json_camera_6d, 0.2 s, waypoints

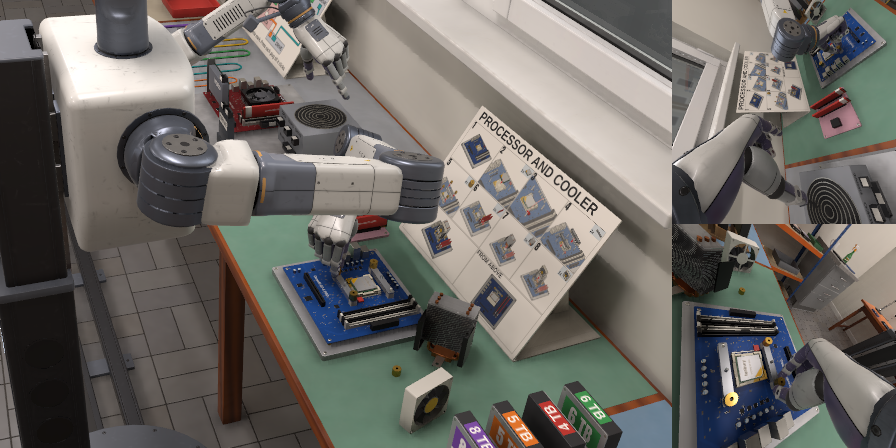R 2 79 1593, -8 83 56, -34 50 -80, 2, tips 15 34 124, 16 59 126, 7 45 64, -10 41 58, -22 41 53. L -18 -287 1785, 17 66 73, -68 -46 57, 65, tips 15 7 124, 15 -101 125, 6 -44 74, -10 -40 66, -21 -39 60. Camera 1008, 8 -82 -56
{"right": {"position": [0.002, 0.079, 1.593], "rotation": [0.937, 0.253, -0.239, -0.339, 0.502, -0.796], "gripper": 0.002, "thumb": [0.015, 0.034, 0.124], "index": [0.016, 0.059, 0.126], "middle": [0.007, 0.045, 0.064], "ring": [-0.010, 0.041, 0.058], "little": [-0.022, 0.041, 0.053]}, "left": {"position": [-0.018, -0.287, 1.785], "rotation": [-0.712, 0.595, -0.374, -0.682, -0.458, 0.570], "gripper": 0.065, "thumb": [0.015, 0.007, 0.124], "index": [0.015, -0.101, 0.125], "middle": [0.006, -0.044, 0.074], "ring": [-0.010, -0.040, 0.066], "little": [-0.021, -0.039, 0.060]}}

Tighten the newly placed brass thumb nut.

{"right": {"position": [0.002, 0.079, 1.593], "rotation": [0.384, 0.543, -0.747, -0.920, 0.156, -0.359], "gripper": 0.000, "thumb": [0.017, 0.043, 0.122], "index": [0.017, 0.050, 0.123], "middle": [0.007, 0.045, 0.064], "ring": [-0.010, 0.042, 0.058], "little": [-0.021, 0.040, 0.053]}, "left": {"position": [-0.018, -0.287, 1.784], "rotation": [-0.711, 0.596, -0.372, -0.682, -0.459, 0.569], "gripper": 0.064, "thumb": [0.015, 0.007, 0.124], "index": [0.015, -0.101, 0.125], "middle": [0.006, -0.044, 0.074], "ring": [-0.010, -0.040, 0.066], "little": [-0.021, -0.039, 0.060]}}
